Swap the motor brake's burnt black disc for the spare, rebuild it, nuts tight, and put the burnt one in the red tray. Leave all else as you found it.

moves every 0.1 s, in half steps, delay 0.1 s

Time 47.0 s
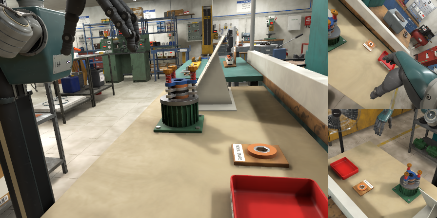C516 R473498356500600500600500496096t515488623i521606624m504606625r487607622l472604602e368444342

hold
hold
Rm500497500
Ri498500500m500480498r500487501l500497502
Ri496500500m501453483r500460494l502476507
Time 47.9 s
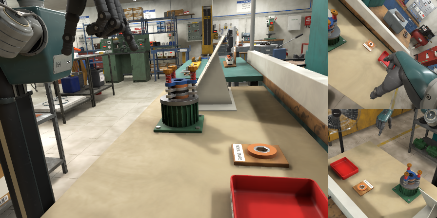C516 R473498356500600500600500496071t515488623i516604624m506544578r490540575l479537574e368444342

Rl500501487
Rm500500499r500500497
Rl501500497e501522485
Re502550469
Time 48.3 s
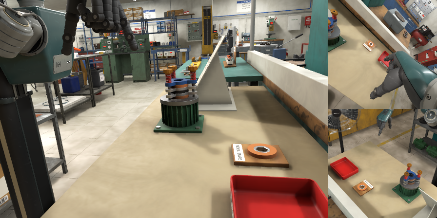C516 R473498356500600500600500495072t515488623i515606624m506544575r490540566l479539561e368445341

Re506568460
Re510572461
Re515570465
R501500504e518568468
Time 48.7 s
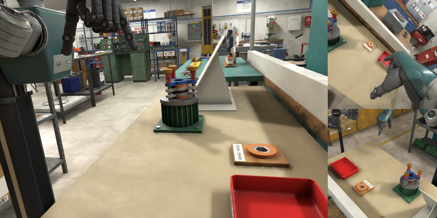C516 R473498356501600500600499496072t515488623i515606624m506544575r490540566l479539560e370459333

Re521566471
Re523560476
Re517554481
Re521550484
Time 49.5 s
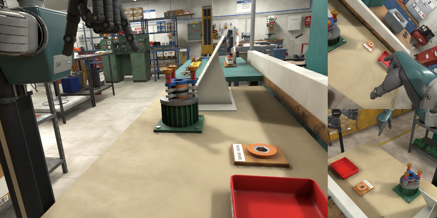C516 R473498356501600500600499495072t515488623i515606624m506544575r490540566l479539560e379480325

Re515528495
Re513526494
Re515524495
hold
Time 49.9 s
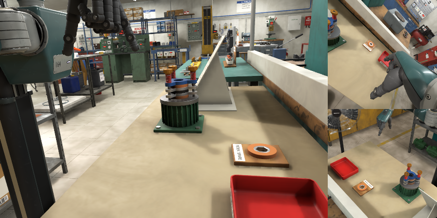C516 R474498356501600500600499495072t515488623i515606624m506544575r490540566l479539560e382486324

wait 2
Re518528498
Re518528498
Re518528498
Re518530496
Re518530496
Re518530496
Re518530496
R504500512500506500500t500504501i500497501
R523504538499524502500t500509502i500491502
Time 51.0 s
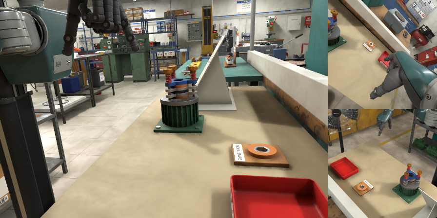C516 R474498356501600500600499495071t515488623i515605624m506544575r490540566l479539560e383486324

R544508567499544502500t500511501i500489501
R560512587499558502500t500512500i500488499
R564516595498564499500t500510495i500489492
R565516599498566499500t500510490i500488485e654386531
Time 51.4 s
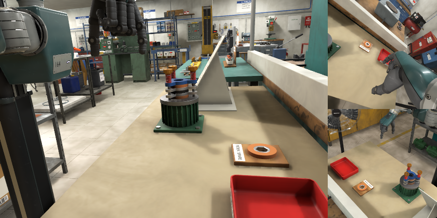C516 R483500369500600500593500463050t515502624i515590624m506544575r490540566l479539560e413483323

R563514599498566499500t501511483i501489484e625324559
R565512604498580499500t501510486i501490490e639298592
R578514615494596500500t500509492i500496497e670298630
R585514613490602499500t499504498i500496500e665316664
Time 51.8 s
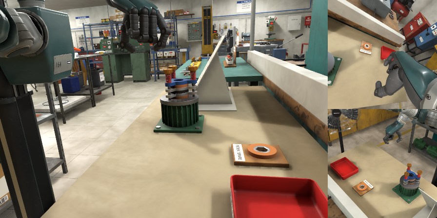C516 R493504387498600504576504435028t517516608i516575608m506544575r490540566l479539560e439460335

R578516608491592497500t500504499i500499500e636366673
R566514600495576496500t500508498i501492497m500500498r500500499l500500499e602418661
R558514593501566498500t500502500i500499500m500500499r499500500l500501500e584462646
R558514593501564498500t501504499i501494498m500500499r500500499l500500499e572480649
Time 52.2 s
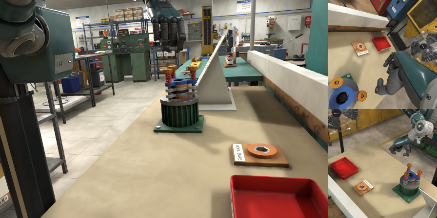C516 R509507409500600500524500403018t516524606i517570606m506544574r490540565l479539559e462439370

R557520590501562498500t500497501i499503502r500500501e565502640
R550526579499552497500t500498500m500500501l500499500e555524613
R535532557500538500500i499503501l500500501e545536577
R515522529i500501500
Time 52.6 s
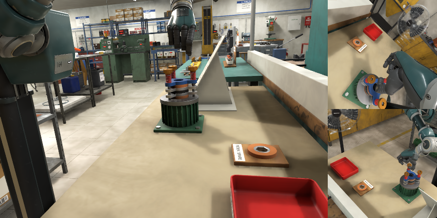C516 R520512426500600499483499401020t516522606i517572608m506544574r490540566l479539559e474442394

R503510510501506498500
hold
R497500501
hold
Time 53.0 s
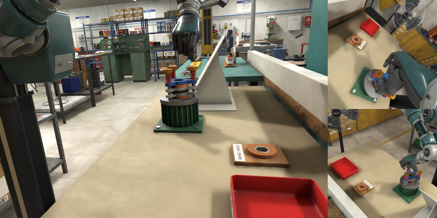C516 R521514428500600500478500403021t516522606i517572608m506544574r490540566l479539560e475443395

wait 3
R495498502
R494498504
hold
hold
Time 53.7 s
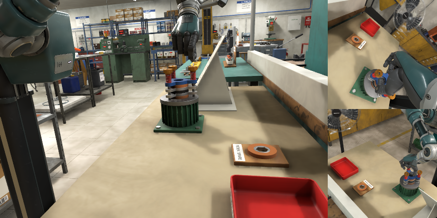C516 R521514428500600500478500402021t516522606i517572608m506544574r490540566l479539560e475443395

hold
R496510499500494500500
R496518494500490500500
R494518494500490500500
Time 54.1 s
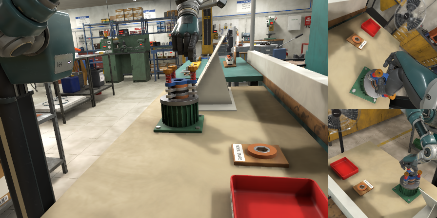C516 R521516428500600500481500402021t516522606i517572608m506544574r490540566l479539560e475444394

hold
R497502501
hold
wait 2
R497516503t500501500i500499499
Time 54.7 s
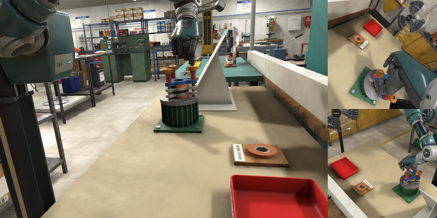C516 R521517427500600500484500401021t516522606i517572608m506544574r490540566l479539560e475444393

R497530503t501507499i501493498m500500498r500500498l500500499
R497526501t500502500i500498500m501500500r500500499l501500500
Rt501503501i501496501
Ri500496501m500500501r500500501
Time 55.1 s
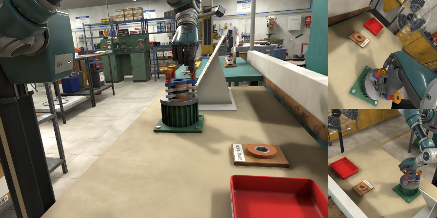C516 R520522427500600500484500401015t517525606i517568607m506543574r490540565l479539559e476446393

Rt500502500
Rt500498500i501495500
Rt501508497i502491496m500500499r500500499l500500499
Rt502521490i504481488m500500497r500500497l500500497
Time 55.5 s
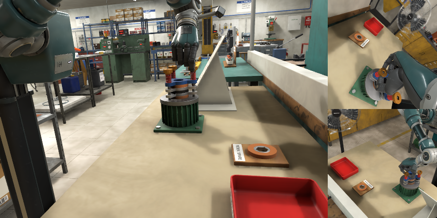C516 R520521427500600500484500401013t517525607i518564608m506543574r490540566l479539560e476446393

Rt504531483i506474480
Rm500500497r500500497l501500497
Rt504530483i506473481m500500497r500500497
Rm500500497r500500497l501500498
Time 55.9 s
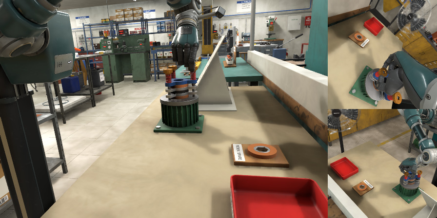C516 R520522427500600500484500401009t518529606i518563607m506544570r490540562l479539556e476446393

R497496501500496500500m500500497r500500497l500500498
R497498501500480500500
R498498499500462500500m500500497r500501497l500500498
R498498499500454500500
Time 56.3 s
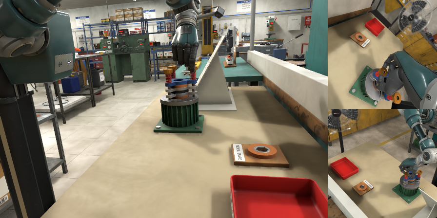C516 R520522427500600500493500400009t519530606i518564607m506544567r491540559l479539554e475445392

R498498499500454500500m500500497l500501498
R498498499500470500500
R496498501500486500500t499528482m500501498r499501499l500501499
hold
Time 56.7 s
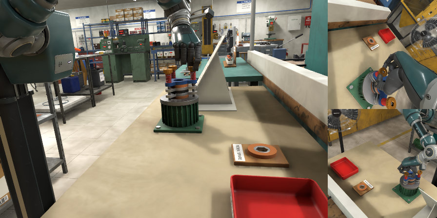C516 R520521427500600500518500402008t523530606i518564607m506544564r491541557l479540552e473444388

hold
R494498498500478500500i507472480r500501499l500501499e491490488
R492498497500460500500
R492498497500468500500
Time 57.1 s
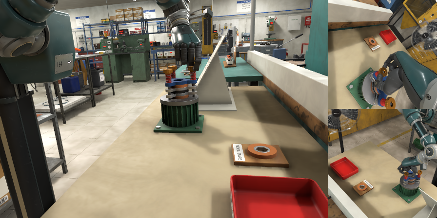C516 R520521427500600500523500403008t523531606i518564607m506545563r490542557l478541551e473443388

hold
R494498500500496500500
hold
R494498498500494500500t494527481i507472479r500501500
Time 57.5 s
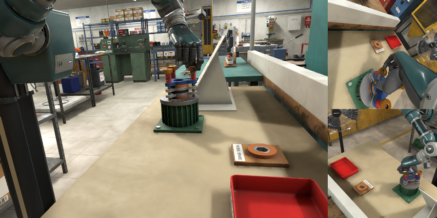C516 R520521427500600500536500407008t526531606i518564607m506545563r490542556l478541551e471442385

R496498499500478500500
R496498499500462500500
R494498498500468500500
Rt493526483i506472480
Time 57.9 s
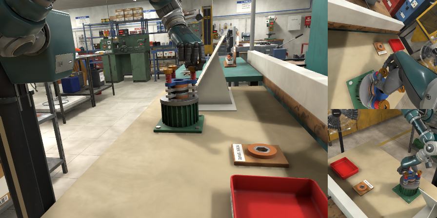C516 R521522427500600500551500414006t525532605i518563607m506545563r490543556l478541551e470442382

R491496497500496500500
hold
hold
R488498492500478500500
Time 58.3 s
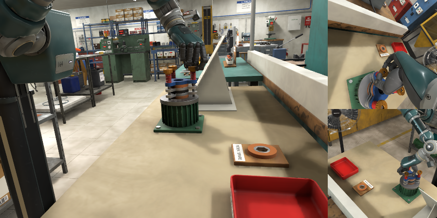C516 R521521427500600500554500416006t524533606i518563607m506545563r490543556l478541551e470442381

R483498488500460500500t499525482i505474481e480496461
R481496487500468500500
R483496488500486500500
hold
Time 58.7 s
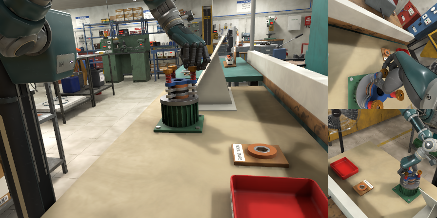C516 R521522427500600500569500427002t527536604i519562607m506545563r490543556l478541551e468441377

hold
Rt498517489i504479487
Rt498506497i501492497
Rt499499500i500501500
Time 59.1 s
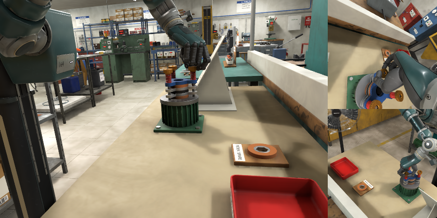C516 R521521427500600500570500428001t531537604i518561607m506545563r490543556l478541551e467441377

R484498492t497498501
Rt497498501i500501499
Rt497498499i500500499
Rt497495498i500503499m500500502r500499501l500499501
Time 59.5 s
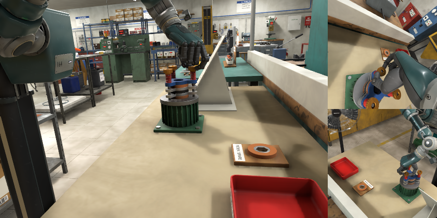C516 R519521426500600500569500428009t532530607i518566608m506545563r490543556l478541551e467441376

Rt490490500i499509499m500499506r500500503l501498503
Rt484488500i498510500r500499504l501499505
Rt486491500i498505500m500500506r500498507l500499503
Rt493498500i499500501m500500506l500500502
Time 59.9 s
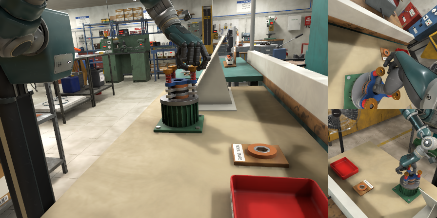C516 R519521425500600500569500428025t517519606i517575607m506544569r490541561l479540555e467441376

Rt499501500r500499505l500500502
Rt501502500r500500502
Rm500500501r500500502l500500502
Rl500500502
hold
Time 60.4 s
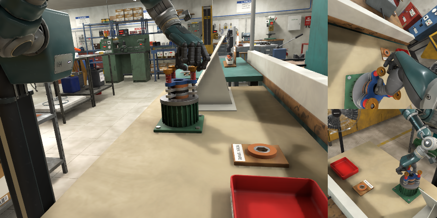C516 R520521426500600500569500428023t517520606i516573608m506543574r490540566l478539558e467441376

hold
R499494504500532500500l501500501
R501490504500566500500
R501488509500582500500e529506563
R501488509498584499500e525508560
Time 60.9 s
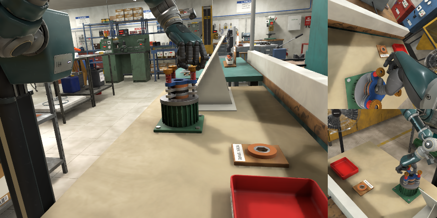C516 R520520426500600501545501411023t517520606i516573608m506543574r490540566l479539559e471442384

R500486506498584499500e523512555
R498488506500578500500e521516543
R499492504500552500500
R499496504500524500500
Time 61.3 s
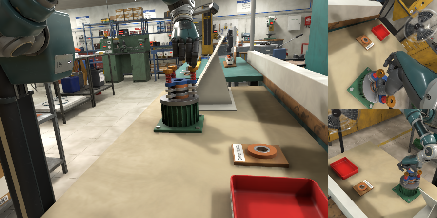C516 R520518427500600501490501401023t517520606i516573608m506543574r490540566l479539559e474444393

R497498501500508500500
hold
hold
hold
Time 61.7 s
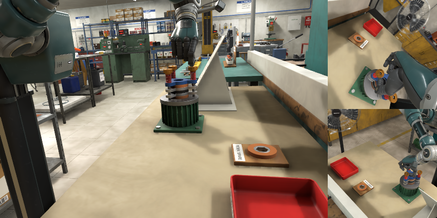C516 R520517427500600500483501401023t517520606i516573608m506543574r490540566l479539559e475444393

R497514501t501505500i501495500
R496526501t500507499i501493498m500500499r500500498l500500499
R496522501t500501500i500498500m500500501r500500499l500499500
R497508501t500502500i500496500l500500501
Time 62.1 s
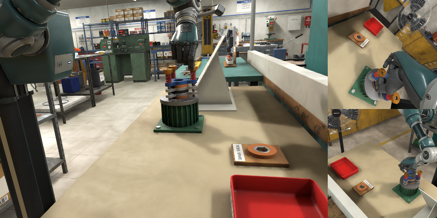C516 R520521427500600501484501401016t517525606i517568607m506543574r490540565l479539559e475446393

Rt500496501i501496501m500500501r500500501l500500501
hold
Ri501495500
Rt500499500i500495500
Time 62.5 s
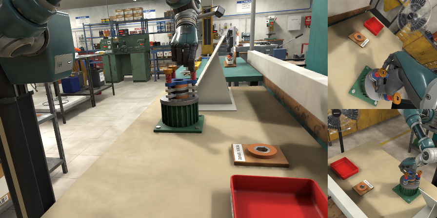C516 R520521427500600501484501401017t517521607i518564608m506543575r490540566l479539560e475446393

Rt500504499i500497499m500500499
Rt501516495i502487492m500500497r500500498l500500498
Rt503526489i505478484m500500497r500500497
Rt503529485i506475480m500500497l501500497
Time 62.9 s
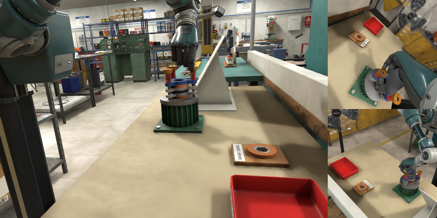C516 R520522427500600501484501401011t517526606i518561607m506543572r490540564l479539558e476446393

Rm500500497r500500497
R499496502498496499500t504529484i507472480m500500497r500500497l501501497
R497496501498480499500m500500497r500500497
R498498499500462500500m500500497r500500497l500500498
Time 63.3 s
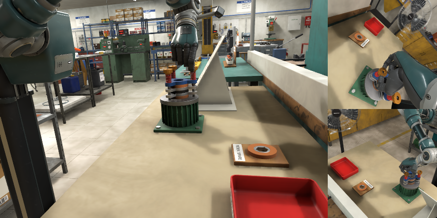C516 R520521427500600500489500401009t518529606i518563607m506543568r491540561l479540555e475445392

R498498499502454501500i507470478m500500497r500500497l500500498
R499498497500454500500
R501498498500470500500t500527483m500500497r499501498l500501498e491490488
hold
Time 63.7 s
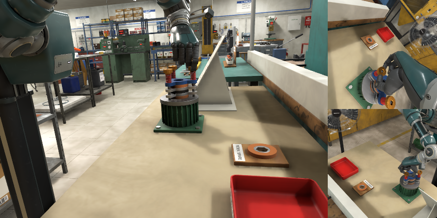C516 R519521427500600500517500401009t522529606i518563607m506544565r490540558l479540553e473443388

R504498501500496500500
Rm500501499r500501499l500501499
hold
R503498499500496500500
